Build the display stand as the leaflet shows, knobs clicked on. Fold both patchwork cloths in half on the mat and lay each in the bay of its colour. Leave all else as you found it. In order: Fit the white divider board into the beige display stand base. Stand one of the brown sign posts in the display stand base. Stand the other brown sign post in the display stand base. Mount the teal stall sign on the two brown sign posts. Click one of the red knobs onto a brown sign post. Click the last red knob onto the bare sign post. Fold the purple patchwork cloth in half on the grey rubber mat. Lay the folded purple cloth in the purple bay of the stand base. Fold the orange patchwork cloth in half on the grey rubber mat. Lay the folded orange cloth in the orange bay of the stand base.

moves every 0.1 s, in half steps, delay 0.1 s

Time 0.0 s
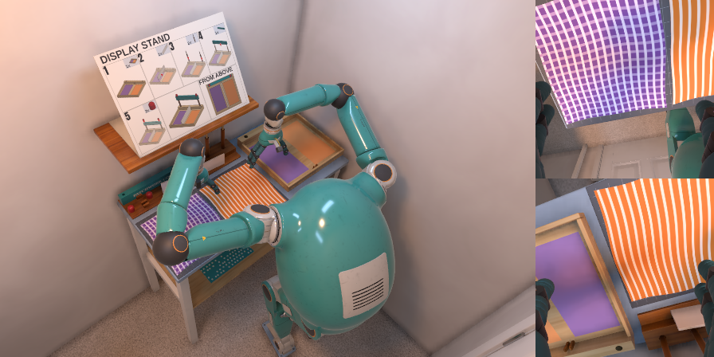C551 R520772499499600500410500456126t500425646i512574647m488574647e583726539 L460772448500600500589500545126t500575645i512426647m488426647e455725375

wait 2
R500502500 L500502500
Re502494501 Le500488500
Re502488501 Le500480497
Re502486501 L500502500e500476497
R500504500e502486501 Le498476499
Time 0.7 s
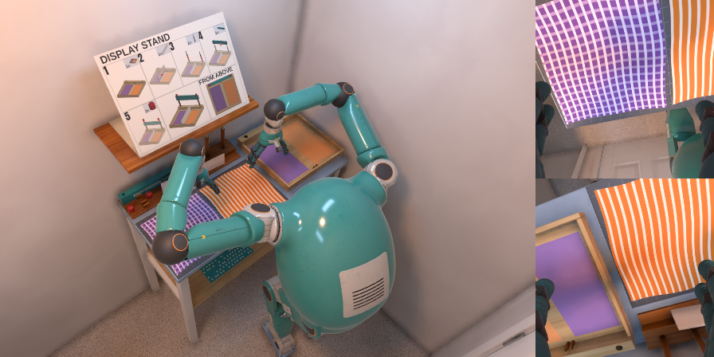C551 R520772499499600500410500456126t500425646i512574647m488574647e583724539 L460772448500600500589500545126t500575645i512426647m488426647e455723375

Re503482500 Le498472499
R500504500e503480500 L500502500e498466499
Re503478500 Le496462499
Re504476498 L500502500e493462502
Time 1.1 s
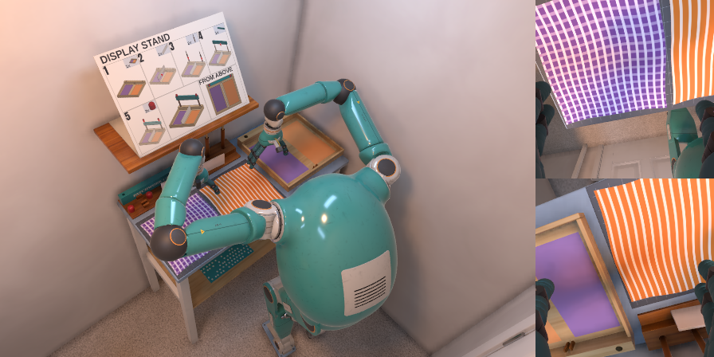C551 R520773499500600500410500456126t500425646i512574647m488574647e584719539 L460773448500600500589500545126t500575645i512426647m488426647e454715374

Re505474496 Le490462503
Re505472494 Le489460504
Re506470492 L500502500e488460506
Re506470489 Le487464508
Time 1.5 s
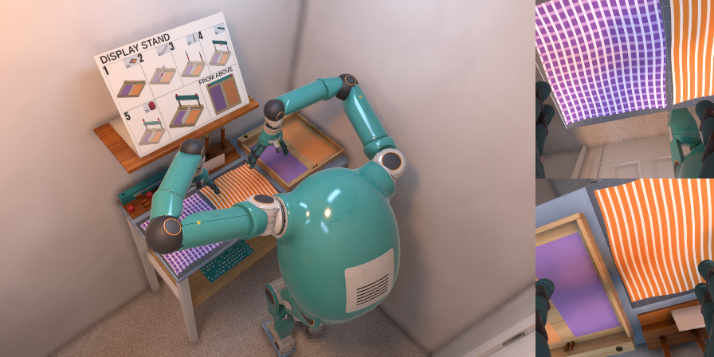C551 R520773499500600500410500456126t500425646i512574647m488574647e584714538 L460773448500600500589500545126t500575645i512426647m488426647e453708375

Re507470488 Le485470506
Re506472485 L501500498e485472506
R501500498e506474485 Le487476508
Re506476485 Le488482506
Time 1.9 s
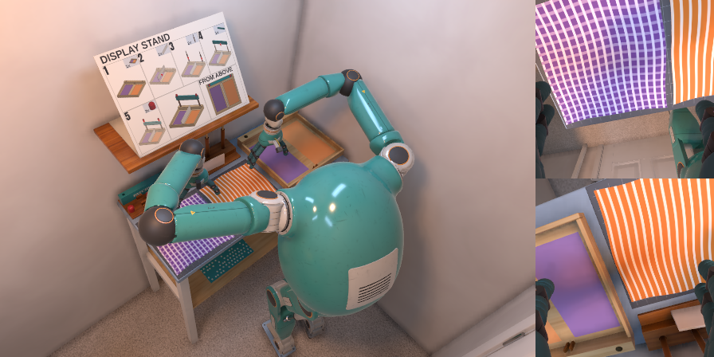C551 R520773499500600500410500456126t500425646i512574647m488574647e586708535 L460773448500600500589500545126t500575645i512426647m488426647e449701376

Re506480485 Le489488504
R500498500e506480485 L500498500e493490502
R500498500e505484486 Le496492502
R500498500e504490491 L500498500
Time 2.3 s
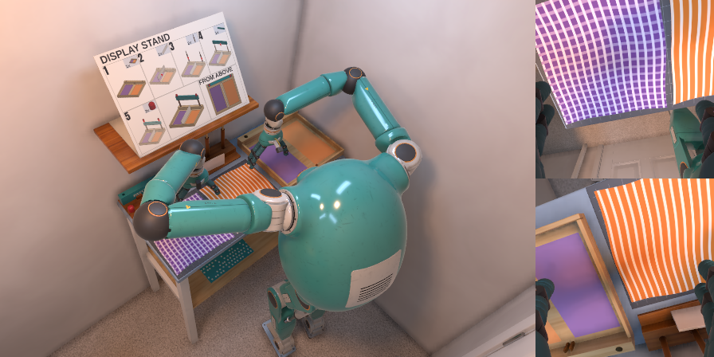C551 R520772499500600500410500456126t500425646i512574647m488574647e587703531 L460773448500600500589500545126t500575645i512426647m488426647e447698377

Re504492495 L500496500
hold
hold
hold
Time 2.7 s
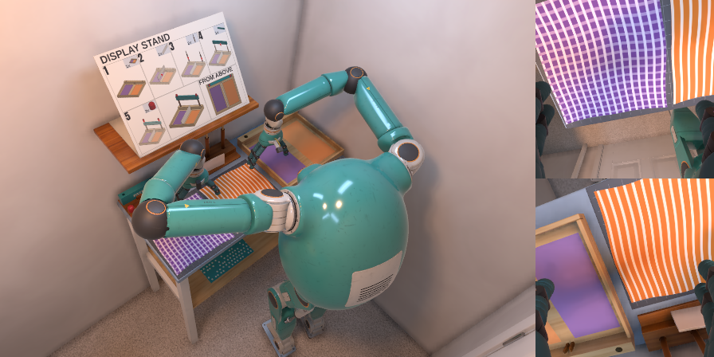C551 R520773499500600500410499456126t500425646i512574647m488574647e587701530 L460773448500600500589500545126t500575645i512426647m488426647e447698377

hold
hold
E505495
E524476
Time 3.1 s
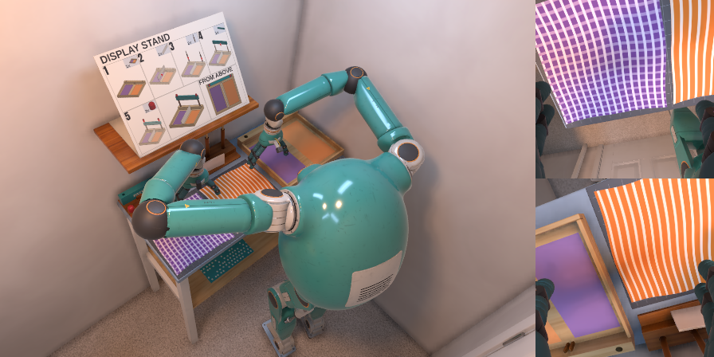C551 R520772499499600500410499456126t500425646i512574647m488574647e587701530 L460772448500600500589500545126t500575645i512426647m488426647e447697377

E548452
E562436
E555443
hold
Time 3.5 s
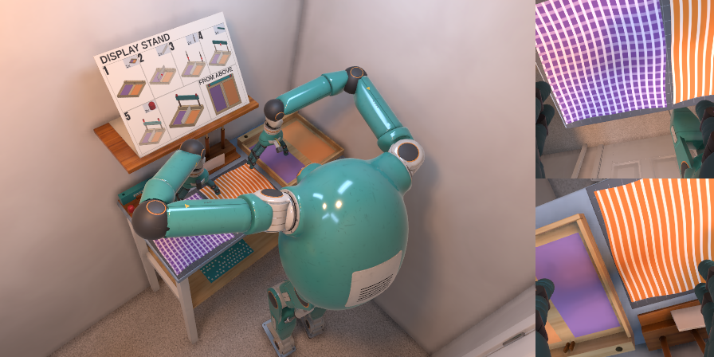C551 R520772499499600500410499456126t500425646i512574647m488574647e587701530 L460772448500600500589500545126t500575645i512426647m488426647e447697377

hold
hold
hold
hold
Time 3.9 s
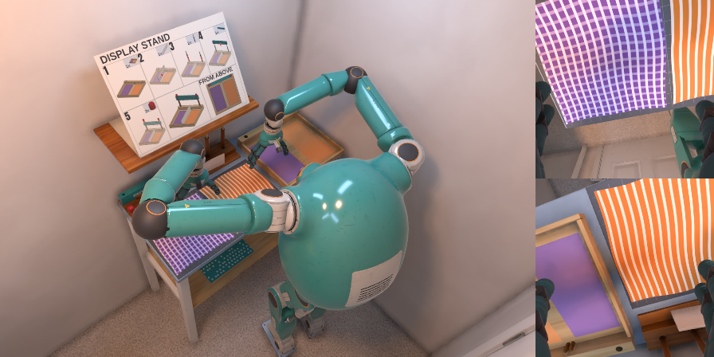C551 R520772499499600500410499456126t500425646i512574647m488574647e587701530 L460772448500600500589500545126t500575645i512426647m488426647e447697377

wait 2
B499501502
B498505510
B495510521
B492516533
B489521544
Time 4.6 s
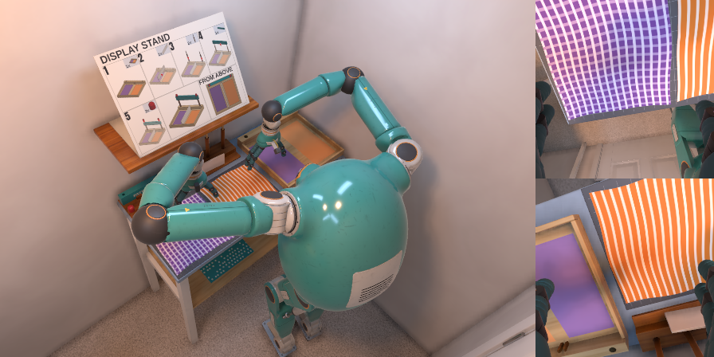C551 R516772496499600500412499453126t500425646i512574647m488574647e583701528 L458772443500600500588500547126t500575645i512426647m488426647e447697371

B486525553
B484529561
B483532567
B482533571
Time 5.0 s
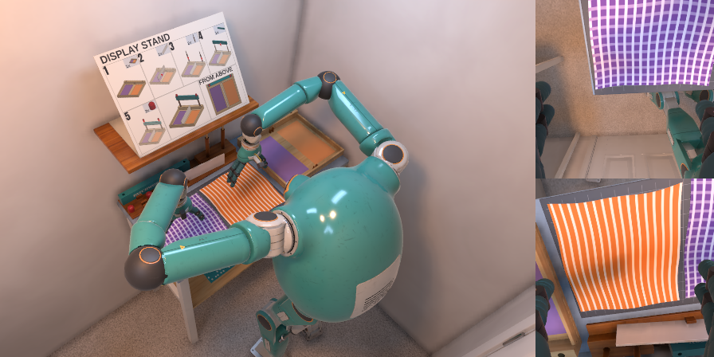C551 R499772476499600500420499440126t500425646i512574647m488574647e560701518 L450772414500600500579500561126t500575645i512426647m488426647e450697341

B481534573
B481534572
B481533569
B482531567
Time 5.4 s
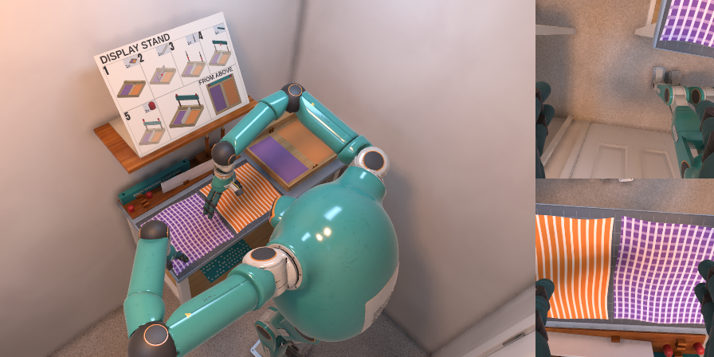C551 R481772443500600500435500424126t500425646i512574647m488574647e530701498 L446772372500600500564500577126t500575645i512426647m488426647e462697302

B484528560
B487524552
B489520544
B492515533
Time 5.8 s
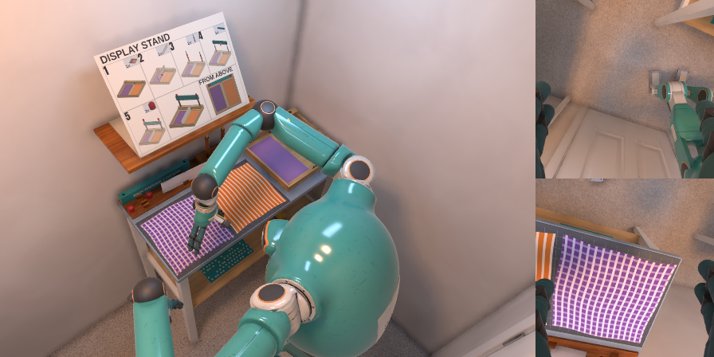C551 R471772412500600500451500413126t500425646i512574647m488574647e510701476 L451772336500600500549500587126t500575645i512426647m488426647e480697270

B495510521
B498505509
hold
hold
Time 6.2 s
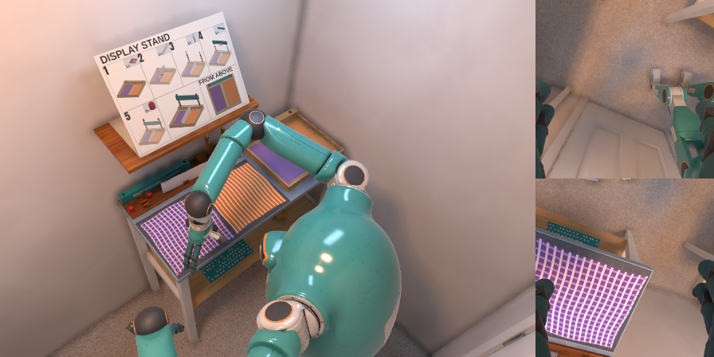C551 R469772400500600500457500410126t500425646i512574647m488574647e503701467 L454772323500600500542500591126t500575645i512426647m488426647e488697260

hold
hold
hold
hold
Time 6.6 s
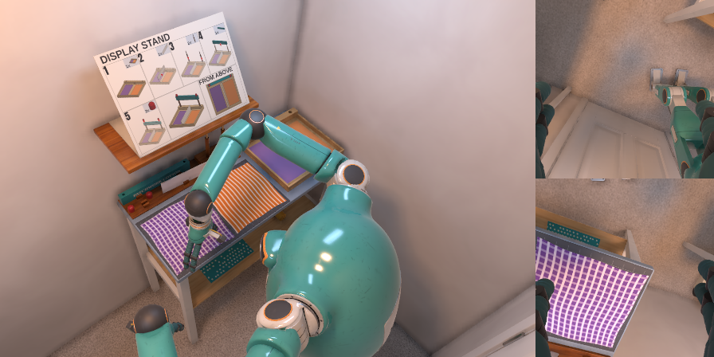C551 R469772401500600500457499410126t500425646i512574647m488574647e503701467 L454772324500600500542500591126t500575645i512426647m488426647e488697260

hold
E496502
E479510
E450522
E417536
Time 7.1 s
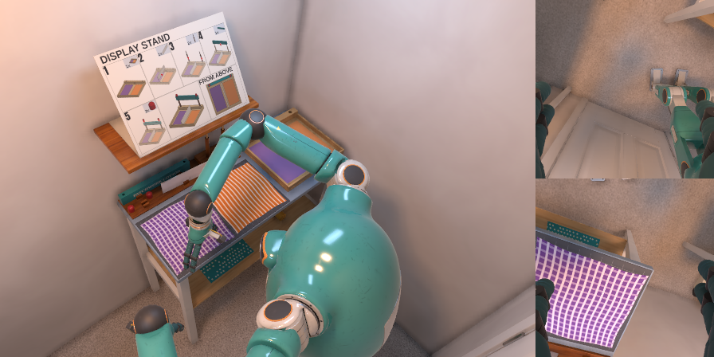C551 R469772401500600500457499410126t500425646i512574647m488574647e503701467 L454772324500600500542500591126t500575645i512426647m488426647e488697260

E387549
E365559
E353564
E352565
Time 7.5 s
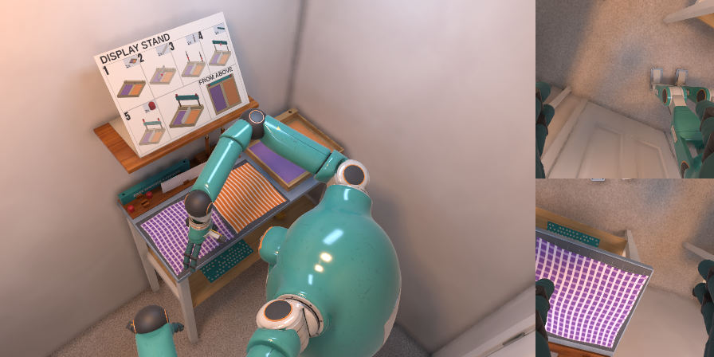C551 R469772401500600500457499410126t500425646i512574647m488574647e503701467 L454772324500600500542500591126t500575645i512426647m488426647e488697260

E362560
E382551
E411539
E446524
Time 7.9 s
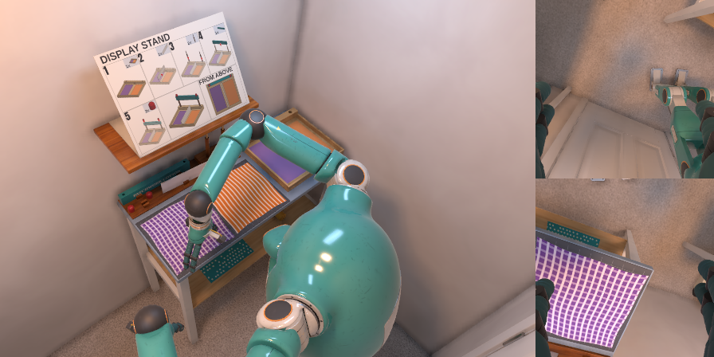C551 R469772401500600500457499410126t500425646i512574647m488574647e503701467 L454772324500600500542500591126t500575645i512426647m488426647e488697260

hold
hold
hold
hold
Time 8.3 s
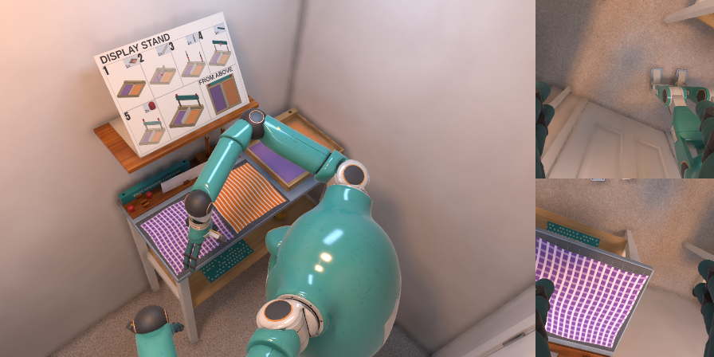C551 R469772401500600500457499410126t500425646i512574647m488574647e503701467 L454772324500600500542500591126t500575645i512426647m488426647e488697260

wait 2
R500502513490496503500t500503500i500497500m500497500 L481508506501492496500t500497500i500503500m500503500
R497506527480490508500t500512500i500489500m500489500 L462518512503484492500t500488500i500512500m500512500
R496510537475486510500i500488500m500488500 L445526517502480488500t500488500i500512500m500512500
R496510543471484511500t500510499i500489499m500489499 L436528520502476488500t500490500i500511500m500511500
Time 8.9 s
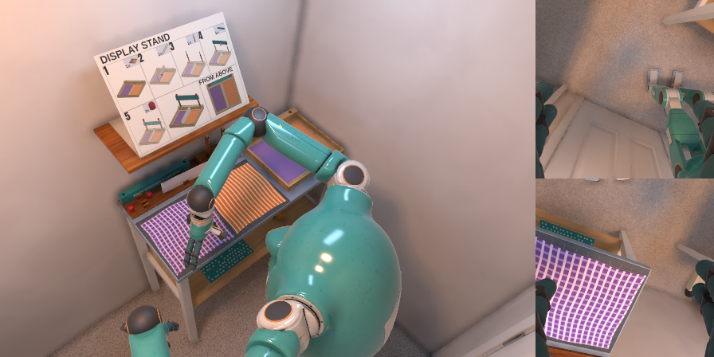C551 R469773404497600493460492409122t500430646i512569647m488569647e506703473 L450774325503600501537498593123t500571646i512431647m488431647e484700261

R501510547470484513500t500507499i500490499m500490499 L436528520504474489500t500493500i500511500m500511500
R504512550471484515500t500506500i500489500m500489500 L438528519504472489500t500494500i500511500m500511500
R507516553473484518500t500506500i500488500m500488500 L443526518501472490500t500494500i500511500m500511500
R509518558473484518500t500506500i500487500m500487500 L448524516498472493500t500494500i500511500m500511500
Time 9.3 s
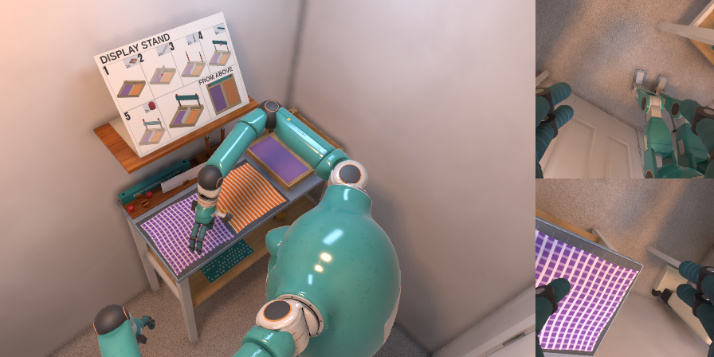C551 R469775413489595470474468409096t500441645i512555646m488555646e518712491 L436780330512599505518493598096t500559646i512446647m488446647e472708267

R514520564476484521500t500508500i500488500m500488500e589536567 L456520517498470495500t500493500i500511500m500511500
R519522566477484524500t500508500i500488500m500488500 L463516515499470497500t500492500i500510500m500510500
R524524570480484527500t500509500i500488500m500488500 L471512511498470499500t500491500i500505500m500505500
R528526571482484528500t500509500i500488500m500488500 L480510510496470501500t500491500i500504500m500504500
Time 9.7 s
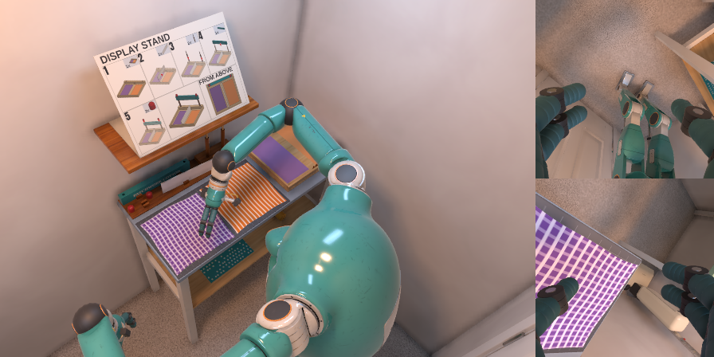C551 R471779426479585451492449415073t500450646i512540647m488540647e537720506 L426784333516598508495493600075t500551646i512458647m488458647e465714273

R532526573484484528500t500509500i500489500m500489500 L488506511492472504500t500491500
R533528577485486531500t500510500i500495500m500495500 L495502509492472506500t500497499i500507499m500507499
R536530580487488531500t500512500i500495500m500495500 L502498505492472506500t500499500i500501500m500501500
R540530580491488533500t500512500 L509496503491472507500t500494499i500504499m500504499
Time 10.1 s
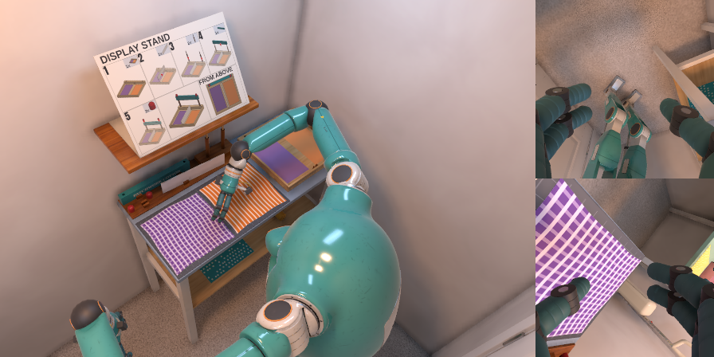C551 R478784443468572438513439422050t500461646i512528647m488528647e561728514 L423786335512599506473497596061t500541646i512463647m488463647e463716275

R546528582496486535500t500502500e590512504 L514496503489472507500t500498500i500497500m500497500
R548524582501484534500t500511497i500490497m500490497 L516494503489474507500e499488504
R549518578508484532500t500503500i500499500m500499500 L518492504490472505500
R553512573515484531500t500512497i500493498m500493498 L518492504492470504500
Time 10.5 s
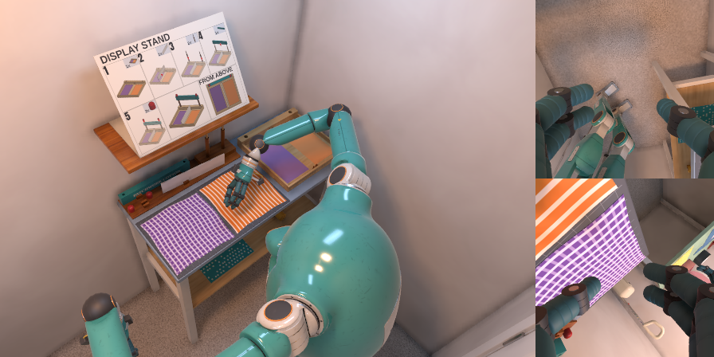C551 R487790461458560432536442427036t500470645i512523646m488523646e581731515 L425785336507600500453503588058t500539646i512463646m488463646e463714275

R553506561523486525500t500499501i500505501m500505501 L521494501493472502500
R549498549529488519500i500504501m500504501 L523492502494472500500
R544492537531490513500 L522490503494470498500
R540490531532492511500 L524492504495470496500
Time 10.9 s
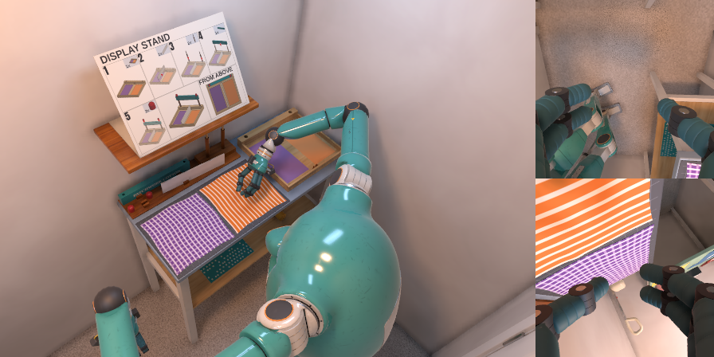C551 R498791475453562437553463424030t500475645i512523646m488523646e594725514 L430783336505600496435506575060t500539646i512462646m488462646e463713275

R538488526535494510500 L527492503498470495500
R537486521535494508500 L527490503500470494500
R537484521535494508500 L527490501502472494500
R537486521535494508500 L527492501503474492500
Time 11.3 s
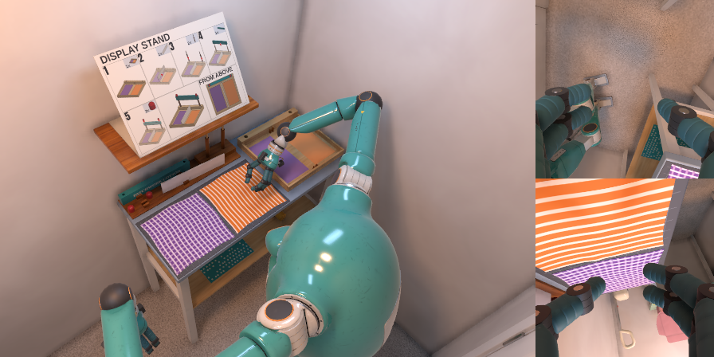C551 R508789482450574455559491420034t500474645i512525646m488525646e602704509 L436781337510599496418511556060t500539646i512462646m488462646e465711274

R530490517528496505500 L521494501503478492500
R521492514520498505500 L514496503502484494500
R510496508511498504500 L508498503
L502498501500498500500
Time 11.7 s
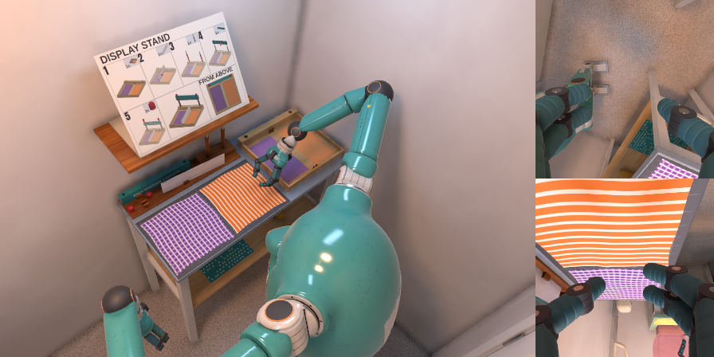C551 R513787486448579468561508421034t500474645i512525646m488525646e603695505 L440780337514599499411513544060t500539646i512462646m488462646e466710273

hold
R500500500 L500500500
hold
B501500500
B509499500
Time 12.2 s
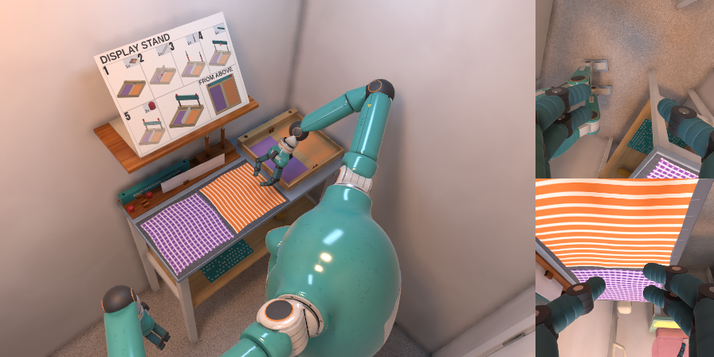C551 R514787486447579469561510422034t500474645i512525646m488525646e603694504 L441780337514599499411513543060t500539646i512462646m488462646e466710273

B524498501
B539497501
L490504505499500497500 B548496501
B550496501
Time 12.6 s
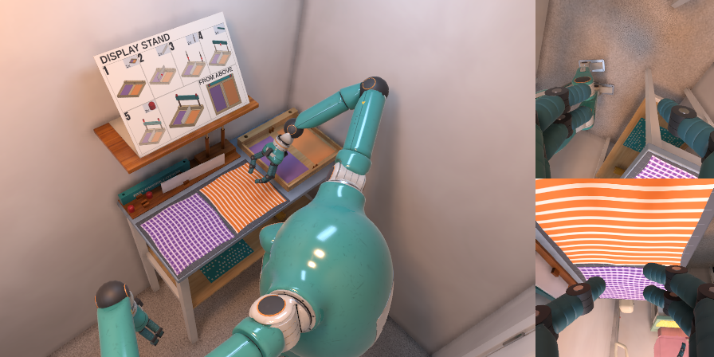C551 R506786490447579469561510422034t500474645i512525646m488525646e595694509 L434779341514599500411513543060t500539646i512462646m488462646e458710277

B543496502
R505496498500500500500 B530497501
B512499500
R506498496
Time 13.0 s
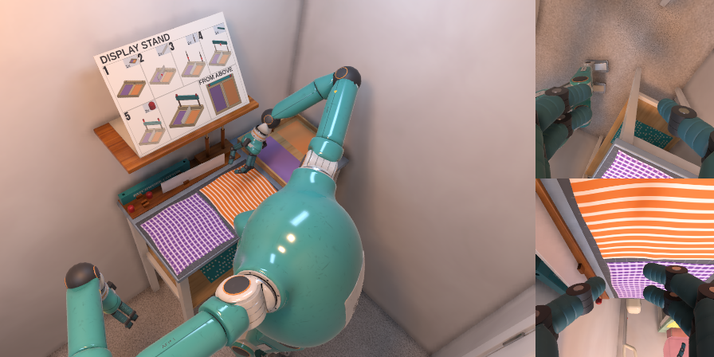C551 R487787501448579468562509422034t500474645i512525646m488525646e577694519 L415780352515599499411514543060t500539646i512462646m488462646e441710287

hold
hold
hold
hold
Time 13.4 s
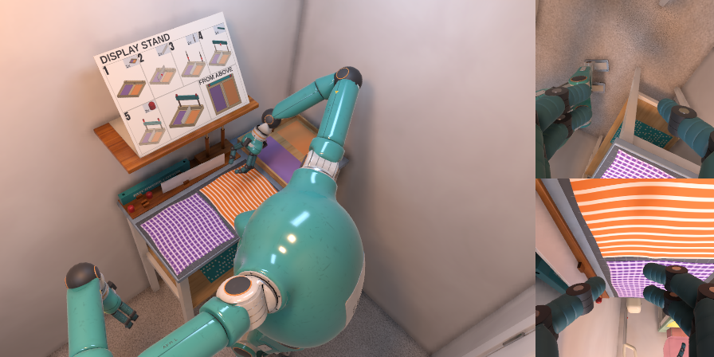C551 R489786499448579469562510422034t500474645i512525646m488525646e578694518 L417779350515599499411514543060t500539646i512462646m488462646e442710286

hold
hold
hold
hold
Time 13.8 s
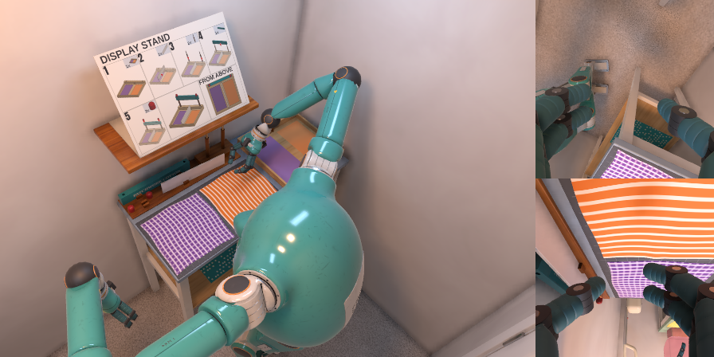C551 R489787500448579468562510422034t500474645i512525646m488525646e578694518 L417780351515599499411514543060t500539646i512462646m488462646e442710286

R477516500
R452530504499502502500
R431530520490500505500
R419520531481498506500
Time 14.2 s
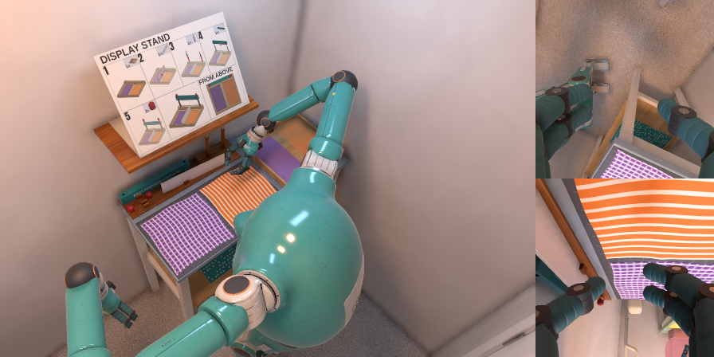C551 R483790500447579468562510422034t500474645i512525646m488525646e577703522 L416780351515599499411514543060t500539646i512462646m488462646e442710286

R412510514481500506500
R407504493490502505500
R403502491501504503500
R407506499508502501500e425548508
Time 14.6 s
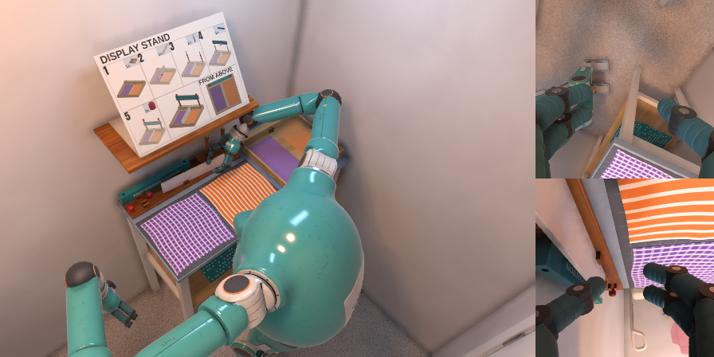C551 R464793503444572459562502421034t500474645i512525646m488525646e568728528 L416780351515599499411514543060t500539646i512462646m488462646e442710286

R423508507510500501500e433532504
R447508513511500500500
R473506510
hold
